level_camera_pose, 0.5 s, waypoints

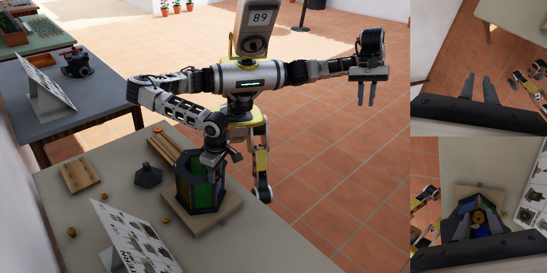R 24 655 626, 0 100 1, -51 1 -86, 34. L 543 485 799, 5 92 -39, -79 27 55, 20. Base. Camera 873, -1 62 79, 100 1 0
R506664407500600501449501414034 L636621450505592461421527555020 B500500500

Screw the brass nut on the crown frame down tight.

R506664406500600501556501417034
